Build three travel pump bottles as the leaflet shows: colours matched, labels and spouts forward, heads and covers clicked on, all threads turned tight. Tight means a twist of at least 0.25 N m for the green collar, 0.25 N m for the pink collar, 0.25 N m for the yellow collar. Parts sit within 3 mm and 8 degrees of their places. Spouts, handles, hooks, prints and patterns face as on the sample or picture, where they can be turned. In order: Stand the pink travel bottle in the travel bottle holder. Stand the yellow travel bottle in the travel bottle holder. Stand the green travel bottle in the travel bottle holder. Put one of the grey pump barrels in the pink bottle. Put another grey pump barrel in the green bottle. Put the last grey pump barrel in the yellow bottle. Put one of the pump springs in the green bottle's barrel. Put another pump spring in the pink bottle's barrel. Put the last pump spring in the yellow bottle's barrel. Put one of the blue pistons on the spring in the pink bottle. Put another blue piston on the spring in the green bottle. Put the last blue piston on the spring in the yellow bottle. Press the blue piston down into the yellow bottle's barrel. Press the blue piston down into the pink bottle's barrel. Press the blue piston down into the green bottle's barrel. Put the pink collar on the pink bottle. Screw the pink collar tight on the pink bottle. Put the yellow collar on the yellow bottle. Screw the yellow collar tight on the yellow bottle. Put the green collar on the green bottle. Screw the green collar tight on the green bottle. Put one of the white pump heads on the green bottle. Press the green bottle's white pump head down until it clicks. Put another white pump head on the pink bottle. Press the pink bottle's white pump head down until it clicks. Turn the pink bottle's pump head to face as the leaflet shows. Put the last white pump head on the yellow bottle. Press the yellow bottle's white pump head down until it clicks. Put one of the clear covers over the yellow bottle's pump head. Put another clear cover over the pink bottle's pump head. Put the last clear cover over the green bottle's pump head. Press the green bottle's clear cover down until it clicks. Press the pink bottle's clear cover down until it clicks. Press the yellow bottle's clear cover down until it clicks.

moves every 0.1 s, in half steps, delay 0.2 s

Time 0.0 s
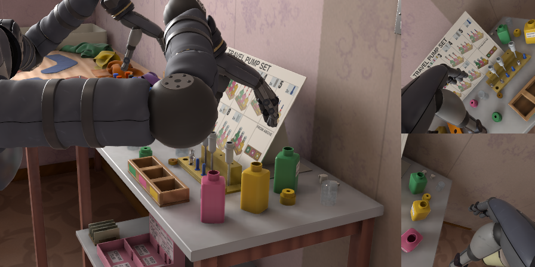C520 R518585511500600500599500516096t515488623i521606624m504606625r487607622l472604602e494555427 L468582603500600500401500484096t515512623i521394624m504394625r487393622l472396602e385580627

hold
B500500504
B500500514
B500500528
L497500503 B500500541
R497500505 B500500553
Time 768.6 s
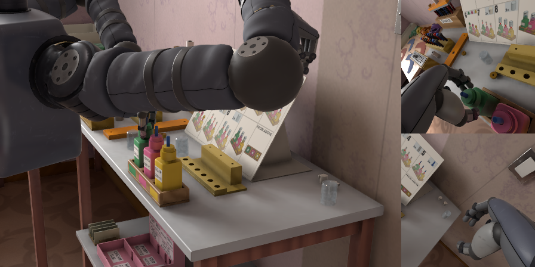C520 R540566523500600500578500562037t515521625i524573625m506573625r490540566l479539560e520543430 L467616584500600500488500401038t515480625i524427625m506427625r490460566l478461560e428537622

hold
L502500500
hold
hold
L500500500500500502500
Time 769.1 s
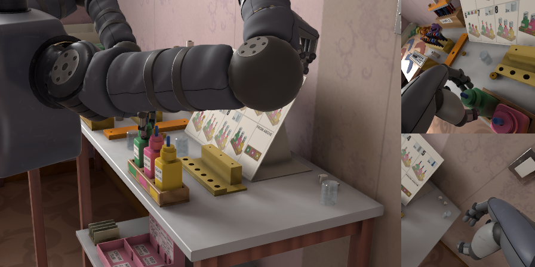C520 R540566523500600500578500562037t515521625i524573625m506573625r490540566l479539560e520543430 L467616584501600500488500401038t515480625i524427625m506427625r490460566l478461560e427537622

hold
hold
hold
hold
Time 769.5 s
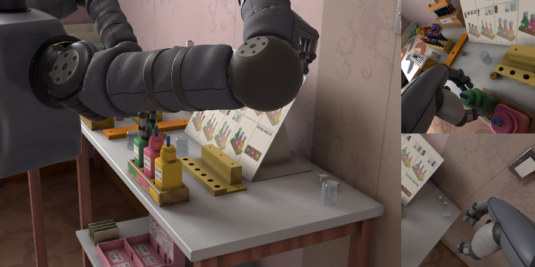C520 R540566523500600500578500562037t515521625i524573625m506573625r490540566l479539560e520543430 L467616584500600500488500401038t515480625i524427625m506427625r490460566l478461560e428537622

L498502499
hold
L498500500
hold
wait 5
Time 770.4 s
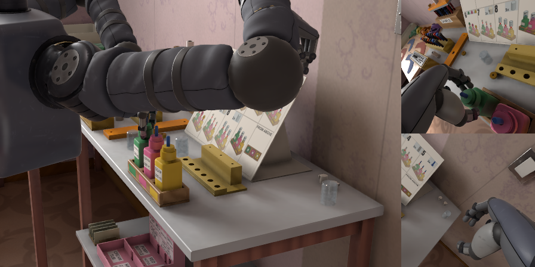C520 R540566523500600500578500562037t515521625i524573625m506573625r490540566l479539560e520543430 L467616584500600500488500401038t515480625i524427625m506427625r490460566l478461560e428537622

hold
hold
hold
hold
L500498500
hold
hold
hold
hold
hold
L500500500
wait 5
L500500500498498499500
hold
L500502500500500500500
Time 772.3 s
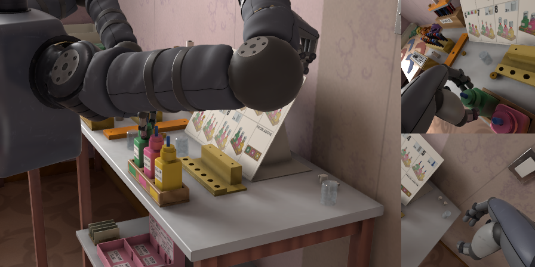C520 R540566523500600500578500562037t515521625i524573625m506573625r490540566l479539560e520543430 L467616584500600500488500401038t515480625i524427625m506427625r490460566l478461560e428537622

hold
L500500500
hold
hold
